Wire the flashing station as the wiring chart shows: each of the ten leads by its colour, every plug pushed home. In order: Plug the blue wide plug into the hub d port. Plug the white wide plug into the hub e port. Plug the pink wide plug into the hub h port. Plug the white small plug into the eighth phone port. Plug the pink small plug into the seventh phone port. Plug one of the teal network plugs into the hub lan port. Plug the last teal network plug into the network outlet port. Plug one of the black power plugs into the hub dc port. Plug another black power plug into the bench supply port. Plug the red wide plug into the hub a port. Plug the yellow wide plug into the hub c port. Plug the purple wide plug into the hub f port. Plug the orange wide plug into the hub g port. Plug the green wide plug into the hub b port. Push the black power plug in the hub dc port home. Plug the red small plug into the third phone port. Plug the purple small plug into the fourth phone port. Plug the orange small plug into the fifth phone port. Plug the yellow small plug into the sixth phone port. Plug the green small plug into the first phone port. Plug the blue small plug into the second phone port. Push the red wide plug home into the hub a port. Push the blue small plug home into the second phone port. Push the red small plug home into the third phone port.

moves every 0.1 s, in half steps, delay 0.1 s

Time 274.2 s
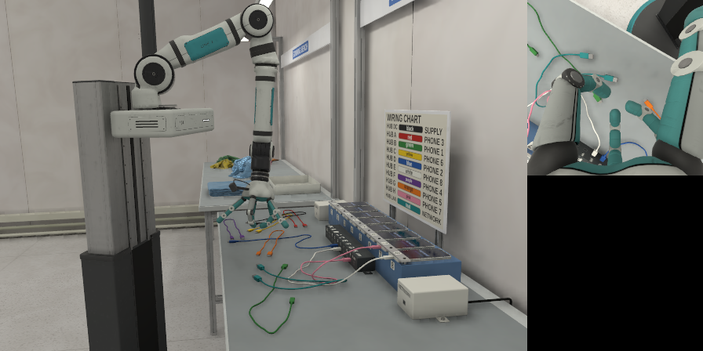C509 R492597596488594469534533588031t500476632i613463629m514519633r486519632l390465632e495436615

R506498481498568502500
R506498481500570502500i501500499
R504500482500570502500i500500501l496498496
R502500482498570502500
R504498482498572502500i500500501
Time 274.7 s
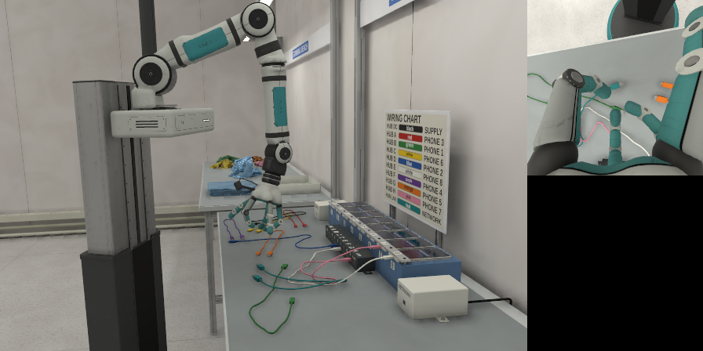C509 R494598591469593483583536544030t500477632i613463629m513519632r487519632l389464631e498438600

R506498481500572502500l499500499
R504498482500570502500
R502498480500570502500i501500499
R504498480502570502500
R502500480502570502500l498499498
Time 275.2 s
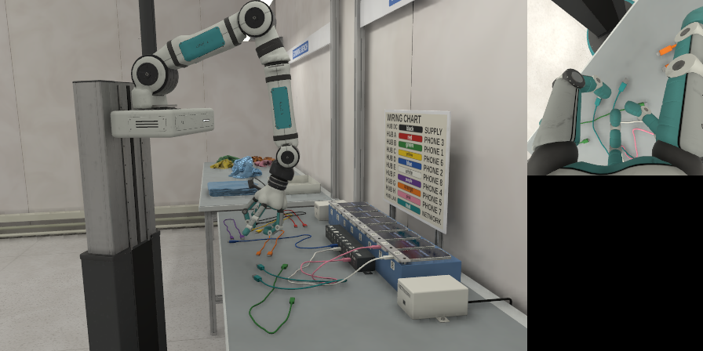C509 R495597588463593505592537487030t500477632i611464630m513519632r487519632l388464630e497440588

R502500480502570502500
R502500482502570502500
R502502482502570502500l499500499
R502522480502564502500
R502552480502554500500
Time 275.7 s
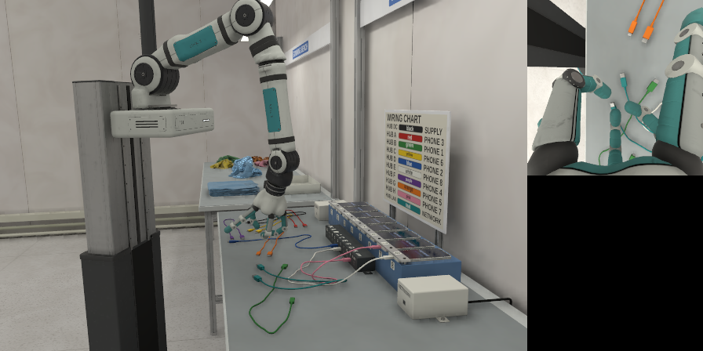C509 R497598583473592529562540432030t500477632i611464631m513519632r487519632l387463629e493441572

R502564482502538500500
R503560486500520500500
R501540494500510498500
R498516498
hold
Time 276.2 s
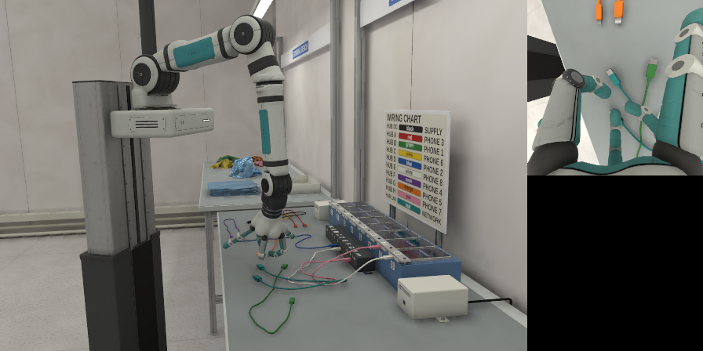C509 R498612580483591538537541417030t500477632i611464631m513519632r487519632l387464629e494455563

R498498500
hold
hold
hold
R498498502
hold
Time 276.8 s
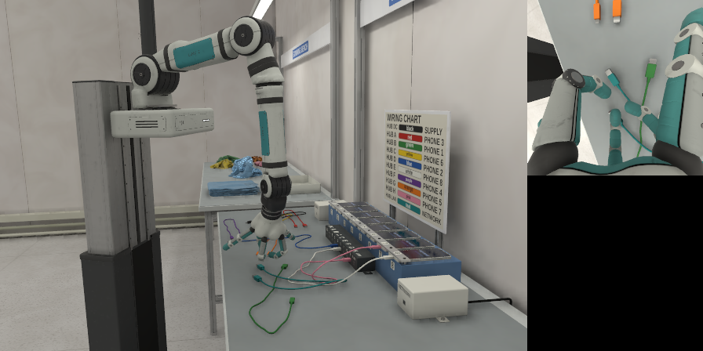C509 R498613579484591538537541417030t500477632i611464631m513519632r487519632l387464629e494455563

hold
R498502500
R495516509500498500500
R490530519
R488538523500498500500
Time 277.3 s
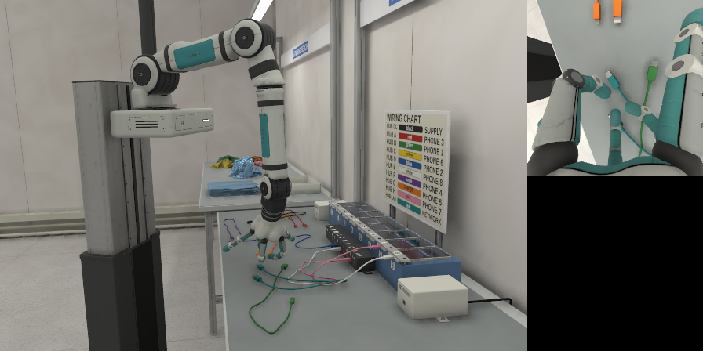C509 R498615581483591538538541417030t500477632i611464631m513519632r487519632l387464629e495456563

R490538521
R491532513
R495524507
R498522502
R496520500
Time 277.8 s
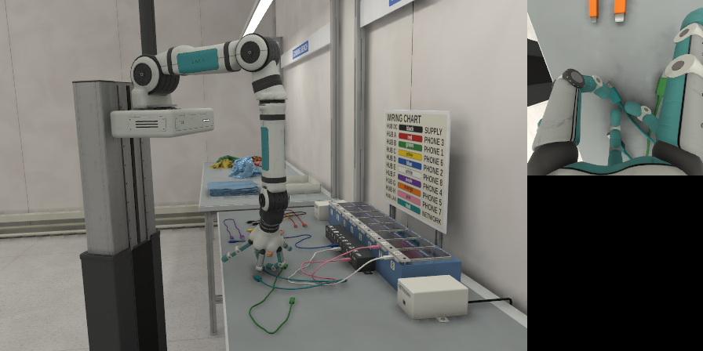C509 R496625585483591537538541417030t500477632i611464631m513519632r487519632l387464629e498465566

R498510498
hold
Rr499502501
hold
R496504500t500502500m499501501r500501501
R496506500t500505500m497498501r503498501
Rr505495501
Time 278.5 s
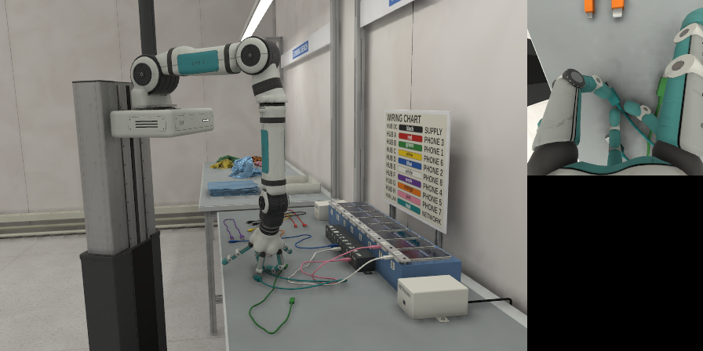C509 R496626585483592536539540417028t500477632i611464631m513517631r487517631l387464629e498467566

Rt500505500m497498501r503498501
Rt500505500m496497500r504498500
Rt500505500r504498500
Rt500503500m496497500
Rm498500500r502500500l501500501
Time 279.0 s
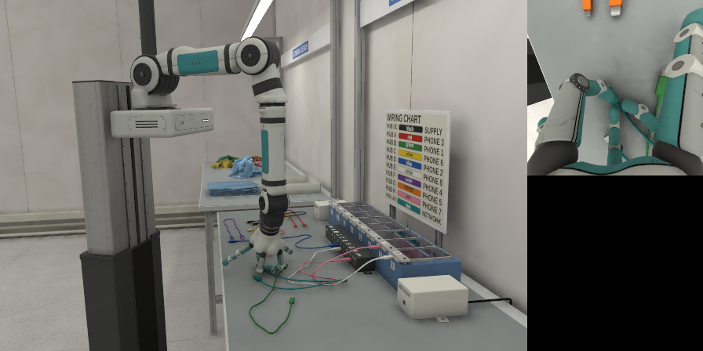C509 R497626585484592536539540417016t500485632i611464631m511513632r489512632l387464629e498468566

Rt500502498i499500501m498499498r502499498l504501503
Ri496501504l506502505
Rt500503498i494502505m498499498r502498498l506502505
Ri494502505m498499499l506502505
R494504505i495502504l506502505
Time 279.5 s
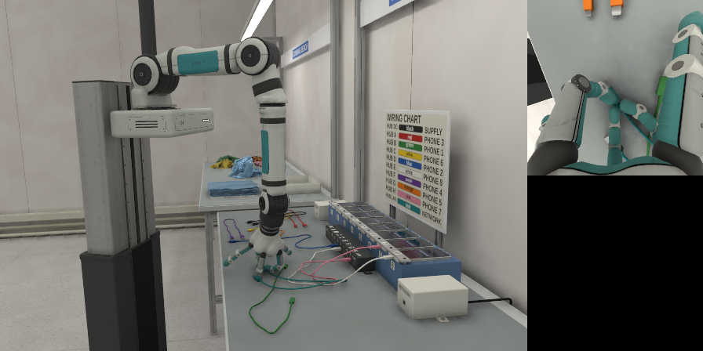C509 R496627585483592536539540417012t500488630i608465634m510512631r490512631l392465633e498468566

Ri494502504l506502505
Rl506502504
Ri495501503l506502504
Ri495502503
Ri495502503l504501502
